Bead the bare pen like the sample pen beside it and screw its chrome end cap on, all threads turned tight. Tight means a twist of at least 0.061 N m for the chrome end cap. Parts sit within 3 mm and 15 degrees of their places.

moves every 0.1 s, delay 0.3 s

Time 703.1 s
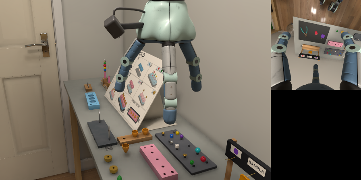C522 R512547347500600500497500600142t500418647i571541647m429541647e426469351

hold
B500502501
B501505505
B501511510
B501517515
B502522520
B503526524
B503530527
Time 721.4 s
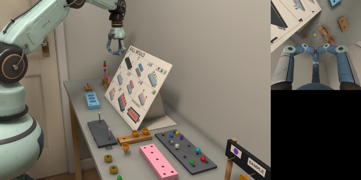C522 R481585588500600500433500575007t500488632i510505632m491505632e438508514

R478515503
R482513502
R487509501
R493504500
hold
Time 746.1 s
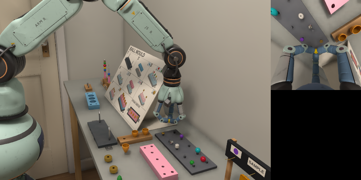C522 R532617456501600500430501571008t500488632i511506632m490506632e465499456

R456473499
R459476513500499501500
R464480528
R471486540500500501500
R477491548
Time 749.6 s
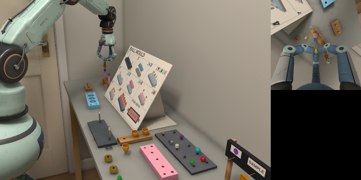C522 R468594589500600500430500571008t500488632i511505632m490506631e433505514

R500501500
R500505500i491497494m507496495
R500508500
R500508500
R500507500
R500505500
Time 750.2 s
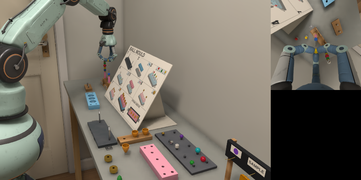C522 R468595589500600500430500571008t500488632i511505632m490506631e433506515

R500504500
R500503500
R500503500
R500503500
R500504500
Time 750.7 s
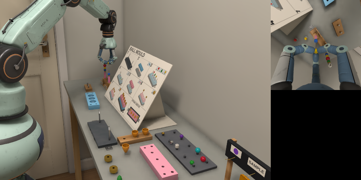C522 R468599589500600500430500571008t500488632i511506632m490506632e433507515

R500507500
R500511500i492495494m508497494
R500515500
R500517500
R500516500
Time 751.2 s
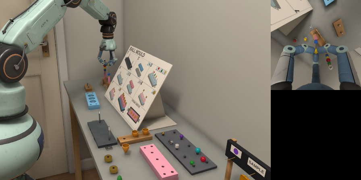C522 R468601589500600501430500571008t500488632i511506632m490506632e434508516

R500513500
R500510500
R500507500t500504498i494496496m506497496
R500505500t500501500i498499499m502499499
Rt500499500i501501500m499501500
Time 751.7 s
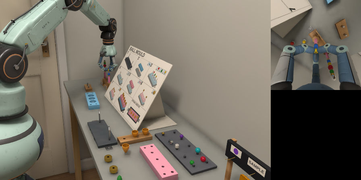C522 R469609589500600500430500571008t500488632i511506632m490506632e435511518

R500501500t500497500i503502500m497502500
Rt500495500i504503500m495503500
Rt500493500i505503500m494503500
Rt500495500
R500497500t500496501i504502501m496502501
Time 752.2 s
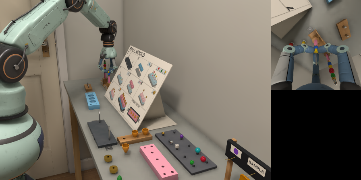C522 R469611589500600500430500571011t500487632i512507632m489507632e435512518

R500483500
R500467499
R500457491t500499500m499501500
R501455481500501500500
R502464466499503500500
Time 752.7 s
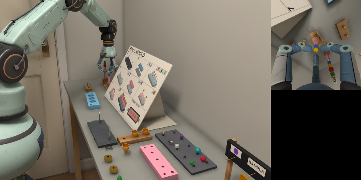C522 R469608590500600501430500571025t500479633i518510633m482510632e435511517

R503475453499505500500
R504482448500507500500
R506483446500507500500
R509487446499506501500
R512491445499506501500
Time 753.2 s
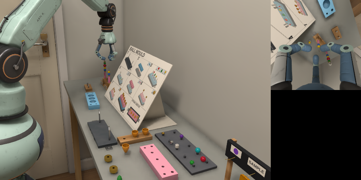C522 R469589576501600500433500574027t500479633i519510633m481511632e432494504

R516497447499506500500
R519501448499507500500
R521504448499507500500
R522505448499506500500
R522506449499506500500
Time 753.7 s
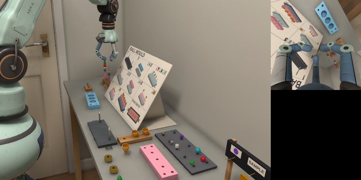C522 R474583546501600501442499581027t500479633i519510633m481511632e429480483

R523506449499507500500
R523506449499507500500
R523506450499506500500
R523507449499506500500
R522506450499506499500
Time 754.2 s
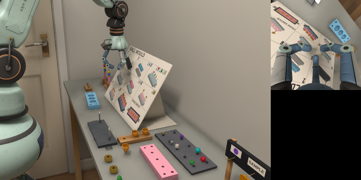C522 R485586518500600501453499588027t500479633i519510633m481511632e429476471

R522506450499506499500
R523506449499506499500
R523506449500507500500
R523506449500507500500
R523506449499506500500
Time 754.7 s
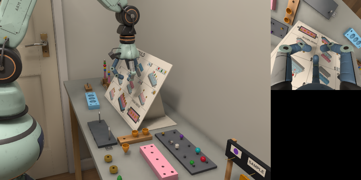C522 R496589490500600500463500593027t500479633i519510633m481511632e431475463

R523506448499506499500
R523506449499506499500
R523506450499506500500
R523507450499506500500
R523507450499507499500
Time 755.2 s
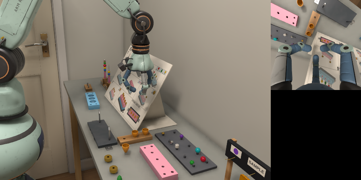C522 R508592461500600501475499597027t500479633i519510633m481511632e438478456

R525509451499507499500
R529512455499506500500
R535518462499506500500
R540522472499506499500
R544527482500506499500
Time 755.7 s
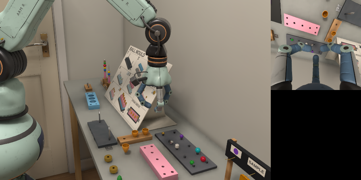C522 R520596434500600501487500599027t500479633i519510633m481511632e449484447

R546530490500506500500
R545530496499505499500
R541529499
R532527500
R522526500500500499500
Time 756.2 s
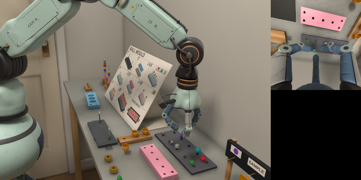C522 R541608419499600501498499600027t500479633i519510633m481511632e468504438

R513523500
R506518501
R502509501
R501503501
hold
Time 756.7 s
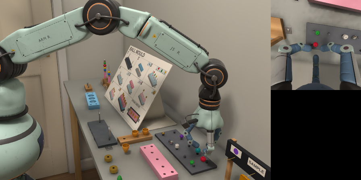C522 R556623417500600500500500600027t500479633i519510633m481511632e480524436

hold
R500507501500503500500
R500514501500505500500
R500515500500504500500
R500512500
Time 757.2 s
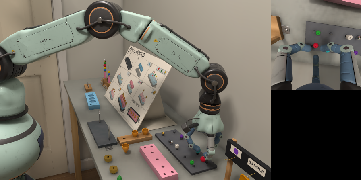C522 R557625417501600500501500600027t500479633i519510633m481511632e480525436

R500508500
R500506500t500505500i495497500m504498500
R500503500
R500502500t500505500i495497500m504498500
Rt500504500i495497499m504497500
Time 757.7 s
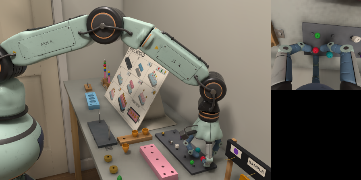C522 R557632418501600500506500600027t500479633i519510633m481511632e482529436

Rt500504500i495497499m504497500
Rt500499500i499500500m504497500
Rt500501498i497499498m502499498
Rt500504497i494496496m505497496
Rt500505496i493496494m506497495
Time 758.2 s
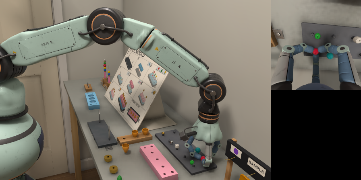C522 R557632417501600500506500600014t500485633i513507633m486508633e482529436

R500498500t500504497i493496495
R498487500t500504498i494496496
R494474500m505498497
R483464500
R472461501
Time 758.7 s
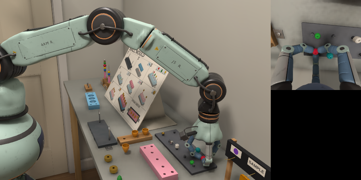C522 R557632418501600500506500600013t500485632i512507632m487507632e482529436

R464461501
R459462501t500505497i493495495m506496496
R457464504i492495494m507496495
R458467509t500506497i492494494
R460471519
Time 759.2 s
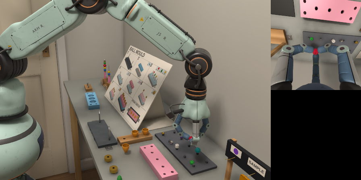C522 R544612418501600500506500600013t500485632i512507632m487507632e472509438

R463476530
R468482540
R473488547
R476492550
R478494550
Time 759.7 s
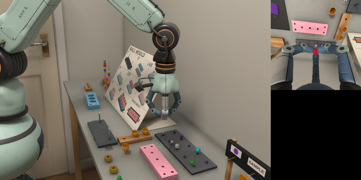C522 R522597429502600500506500600012t500485632i512506632m488507631e453487444

R478494551
R478494551
R478494551
R478494551
R478494550
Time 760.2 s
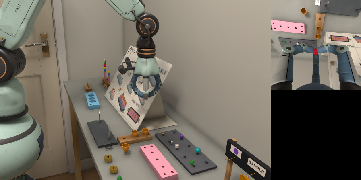C522 R510593456501600499506501600012t500485632i512506632m488507631e441479454

R478494550
R478494551
R478494550501500501500
R478494550
R478493551
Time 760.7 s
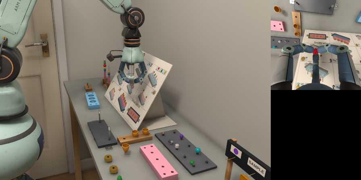C522 R499589484501600499506501600012t500485632i512506632m488507631e433476462

R478494550
R478494551
R478494551
R478494551
R478494551
